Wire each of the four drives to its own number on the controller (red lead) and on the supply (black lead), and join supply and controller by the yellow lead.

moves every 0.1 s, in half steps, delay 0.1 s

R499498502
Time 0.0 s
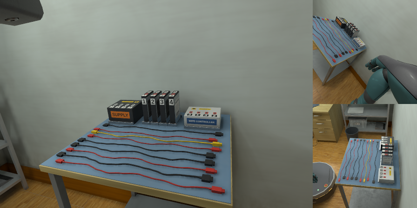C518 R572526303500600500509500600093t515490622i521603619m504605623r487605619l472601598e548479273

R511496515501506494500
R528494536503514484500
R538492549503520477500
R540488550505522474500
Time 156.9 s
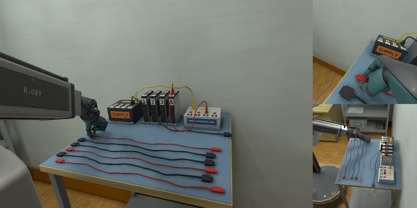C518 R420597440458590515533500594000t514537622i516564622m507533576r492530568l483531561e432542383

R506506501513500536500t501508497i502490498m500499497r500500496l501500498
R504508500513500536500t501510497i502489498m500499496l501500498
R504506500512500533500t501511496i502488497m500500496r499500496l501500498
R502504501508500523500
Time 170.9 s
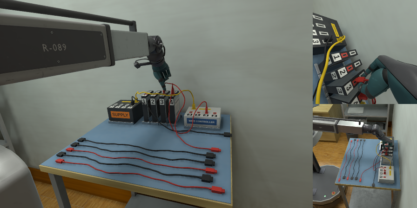C518 R507556467528596497497504600002t515532622i516563622m507537587r491532579l482532571e487505418

Rt500504500
Rt500504500
Rt500504500i501497500
Rt500502500i501495499
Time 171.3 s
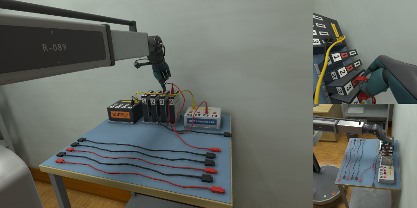C518 R507556467528596497497504600000t515536622i515566623m507537587r491532579l482532571e487505418

Rt500503499i500496500m500499499
Rt501510495i501491498m500498497r500499496l501499498
Rt502517492i502485496m500498496l501499496
Rt502518492i503482495m500498496r500499496l502499496
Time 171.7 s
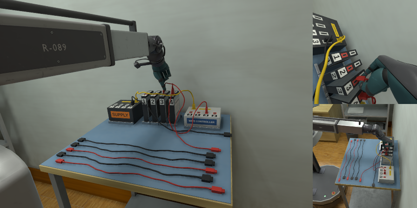C518 R507556467528596497497504600000t515537622i515565623m507536586r491531578l482532570e487505418

Rm500498496r500499496l502500496
Rt502516493m500498496r500499496l502500496
Rm500498496r500499496l501499496
Rm500499496r500499496l501499496
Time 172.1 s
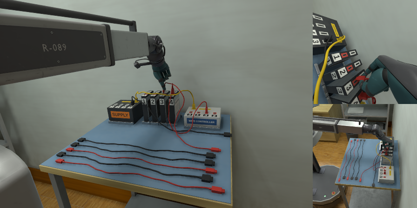C518 R507556467528596497497504600000t515538621i516564622m507534581r491530573l484531564e487505418

Rm500499496r500499496l500499496
Rm500499496r500499496
Rm500499496r500499496l500500498
Rm500499496r500500496l500501498
R502498501500502500500m500499496r500500496
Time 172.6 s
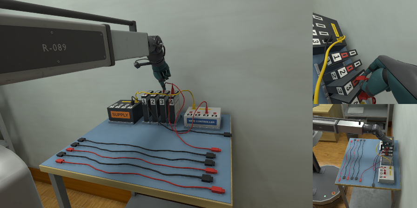C518 R507556467528596497497504600000t515538621i516564622m507532575r491528568l483530558e487505418

R502496501500508500500
R500492500502514501500m500500497r500500496
R501490498502518501500
R502492496502520501500
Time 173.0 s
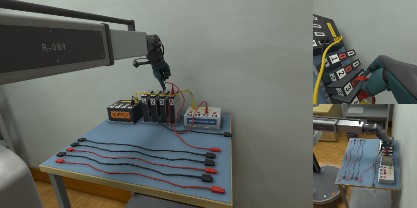C518 R507554466527596495507503600000t515538621i516564622m507532572r492529565l483531556e485503418

R502496496504522500500m500500498
R502498494504522500500
R503500493504522502500
R502500494504522502500
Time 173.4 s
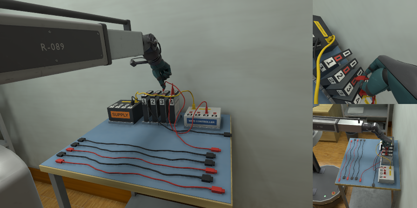C518 R507554465525596494521501598000t515538621i516564622m507532570r492529565l483531556e482503418

R502500494503518499500
R502500496503514499500
hold
R502500501500502500500
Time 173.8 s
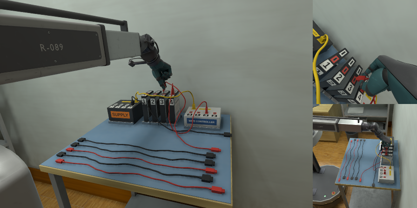C518 R507554464524597493534498594000t515538621i516564622m507532570r492529565l483531556e479504417

hold
hold
hold
R498504499492500503500
R494508499487502505500
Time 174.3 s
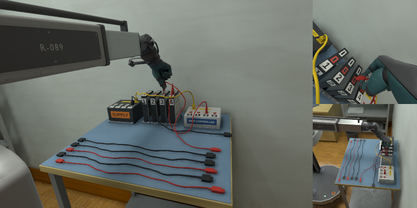C518 R507554464524597490534501594000t515538621i516564622m507532570r492529565l483531556e480504418

R497508501
R504506500497500501500
R509506499
R513508499
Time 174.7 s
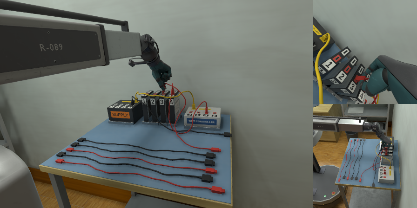C518 R507555464522597487534505594000t515538621i516564622m507532570r492529565l483531556e480504420

R512508498
R508508497
R505508498
hold
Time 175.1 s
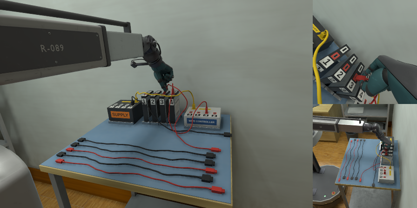C518 R509557463522597487534505594000t515539621i516564622m507532570r492529565l483531556e482505420

Rt503515494
hold
hold
R495502502503502499500
R490500502508502497500
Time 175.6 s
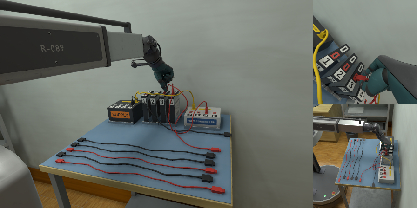C518 R509557463522597487535505594000t515539621i516564622m507532570r492529565l483531556e482505420

R488500502511502496500
R488502502510500498500
R488502503510500498500
R488502502508500497500
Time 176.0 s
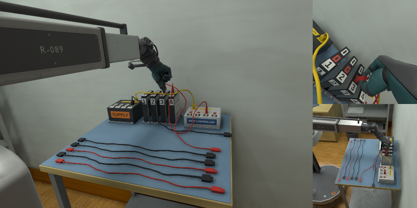C518 R506556464524597494535497593000t514539621i516564622m507532570r492529565l483531556e479506417

R493504501505500498500
R499504502
Rt505515494
hold
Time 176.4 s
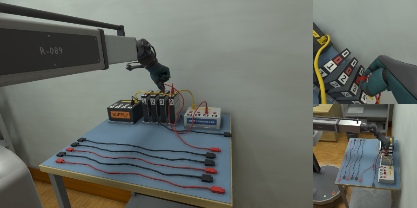C518 R505556464526596497535493593000t514539621i516564622m507532570r492529565l483531556e476508415

hold
R501506503500506500500t506524489i504473491m500500501
R503510503500512500500t507531482i506465485
R501514503500512500500t507532482i505464485
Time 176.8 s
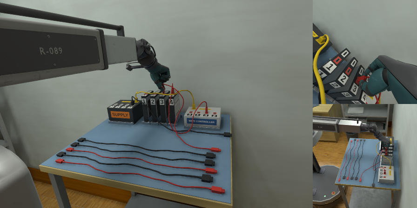C518 R505557464526596496539493592000t515539621i519564623m507532571r492529565l483531556e476508416

R499520502500508500500i504463484
R500524500502506501500t509530483i505463484m500500499
R502526501503504499500
R502526501t507531481i507464484
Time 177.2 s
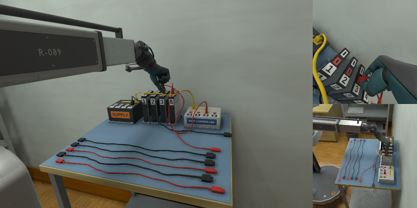C518 R505558464526596496544491590000t514540621i516564622m507532570r492529565l483531556e474509416

R502522501500502500500
hold
hold
hold
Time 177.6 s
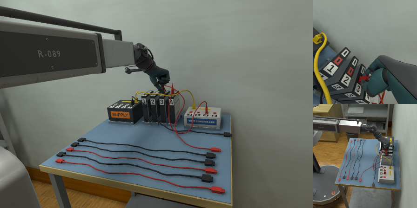C518 R505559464527596497545490589000t512541620i515564622m507532570r492529565l483531556e474511416

R505512504491496505500t506524488i505472490
R505506504483492508500t502508497i501490498r500500499l501500500
R505502504484492506500t500500499i500501500r500501500l499500500
R504498502489494504500t500500499r499500500l500500501
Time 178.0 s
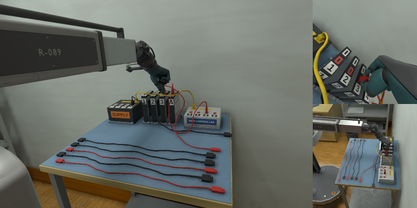C518 R505559464524597490541499591000t512538620i515565623m507532570r492529565l483531556e476509419

R504488502497494503500i500501500r499500500l500500501
R504476502501494503500t500501500i500501500r500499500l501500500
R504468502503494503500t499500500i500502500
R504470502503494503500
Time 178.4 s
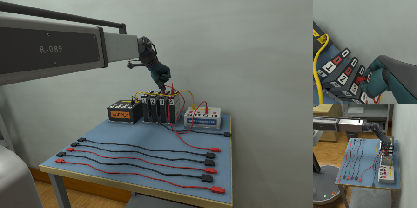C518 R505554465523597491537500593000t512537620i515566623m507532570r492528565l483531556e478504419

R502482501t501497500m500500503r500501502l500500503
R502492501502498501500t502492501m500499507r500501505l500500505
Rt503491501m500502510r500501505l500500510
Rt503492501i500499500m500502507l500499508
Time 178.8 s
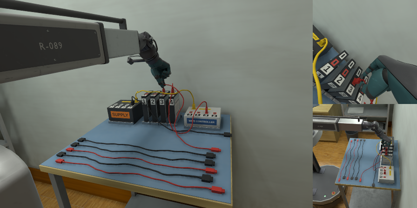C518 R505552465522597492535499594002t513532621i515568623m507532575r492529569l483531559e479502418

Rt502497501m500502505r500501503l499501507
Rm500501503r500501503l500501505
R499496502t500502500i500502500m499503507r500502505l500502506
R484470506t500503500i500499500
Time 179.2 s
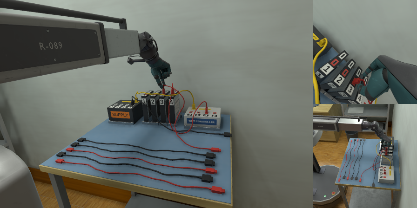C518 R505552465522597492535499594008t515528622i516567623m507534583r492531575l482531568e479502418

R469446506499500497500
R462442482498500495500
R462452451496500494500i500498500
R470474422496500494500t500508498i500494499m500499499r500499499l501500499
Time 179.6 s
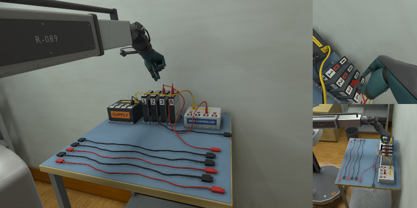C518 R498540460525596491535499594006t516530622i516566623m506536587r492532578l482532571e470492414

R477494405497500492500t499500500i499502500m500500501r499500500l500501500
R480502398497500492500t500499500i500501500m500500501
R485504398495500491500t501509497i501491498m500499498r500499498l501500499
R498512399494500489500t503521492i504478494m500498496r500499496l501499496
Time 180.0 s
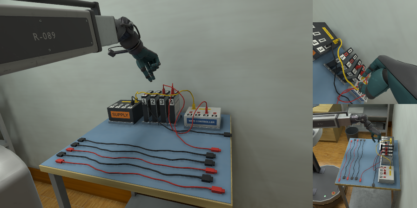C518 R493539441531595490535499594004t515532621i515565622m506536587r491532578l481533570e465492398

R513520403493500486500t503526488i505473490m500498496l502499496
R536530420492500483500t499489503i498511502m500501502r500500501l500500502
R558538440491500481500t498490504i498509502l500501502
R572546455490502478500t498488504i498511503
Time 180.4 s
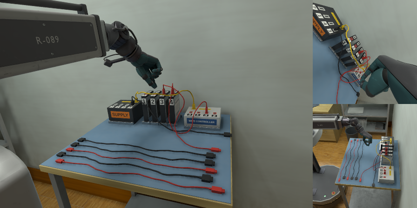C518 R501545420543589485535499594000t516537620i516560622m506536586r491531577l482532569e463499377

R579548462490502478500t499494502l500501502
R581550463490500478500
R580554460492500477500
R575560458492500477500
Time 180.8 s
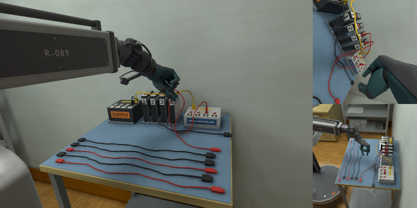C518 R516554412555581479535500594004t515531622i515565623m506536587r491531578l482532570e469508374

R567568455492500479500
R554576451492500479500
R543586451493500480500
R533590460494500482500
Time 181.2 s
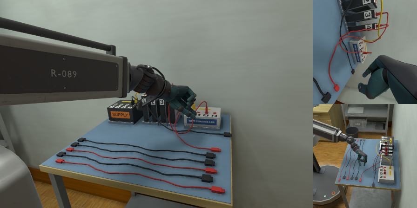C518 R531572400569568475535499594004t515531622i515565623m506536587r491531578l482532570e477528366

R527588468494500484500
R525570482494500489500
R522550494496500494500
R513528499497500497500
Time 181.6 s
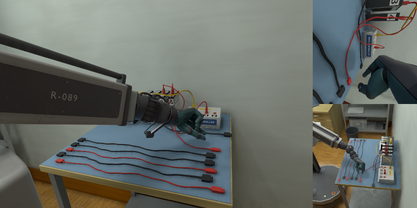C518 R537587395575561473535500594004t515531622i515565623m506536587r491531578l482532570e479543364

hold
R502502501
hold
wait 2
R522512494t501498500i500501500
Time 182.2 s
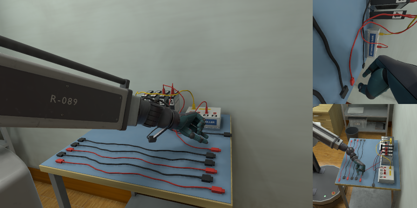C518 R537588395575560472535500594004t515531622i515565623m506536587r491531578l482532570e480544364

R544524484
R551532483
R543532486
R518528494500502500500
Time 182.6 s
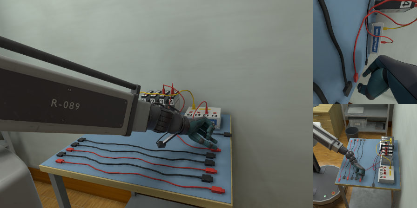C518 R546594392575560472535500594006t515529622i515566623m506536587r491531578l482532570e486548362

R492522503
R479514508
R476508511
hold
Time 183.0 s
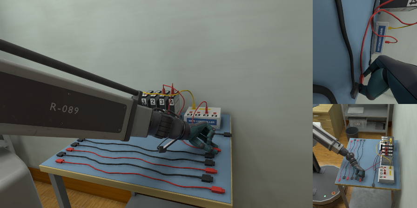C518 R544598393575560472535500594007t513529622i515566623m506536587r491531578l482532570e485553363

R497504503
hold
Rt503500500
Rt502502500i500498500
Rt502505500i501495499
R502504501501500503500
R501504503500500500500t502506500
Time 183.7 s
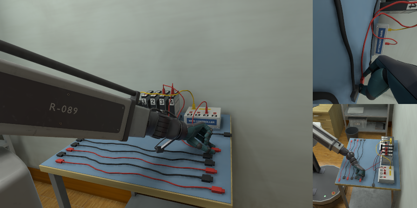C518 R543598393575560472535500594005t513530622i515565623m506536587r491531578l482532570e485553363

R499504502499500497500t502505500i500499500
R500504500t502505500i500501501
R502504501501500503500t502505499
Ri500503500
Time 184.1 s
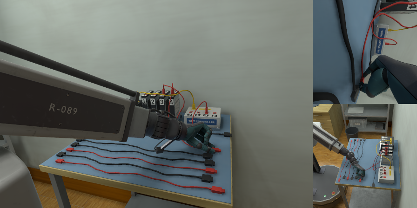C518 R543598393575559472535500594001t513534622i515564622m506536587r491531578l482532570e484553363

Rt503507497i501495499m500500499r500500499l501500500
Rt504513495i502487497m500498496r500499496l501499497
Rt504517493i503481495l502499496
Rm500498496r500499496
